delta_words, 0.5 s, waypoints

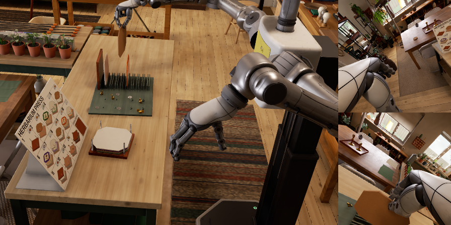R -199 742 1902, -13 99 1, -98 -13 12, 0, tips 17 43 134, 26 58 136, 7 58 135, -11 47 60. L 105 593 744, 0 100 0, 97 0 26, 104, tips 9 10 133, 25 -112 135, 6 -113 135, -11 -113 131. Base. Camera 1107, 3 55 83, 100 -6 0

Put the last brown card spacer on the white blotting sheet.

R right 3 up 5 near 112 tipnear 7 cw 25 tipright 20t501518493i498492497m498493496r500499500 L left 1 down 1 near 1 tipaway 0 B500500500
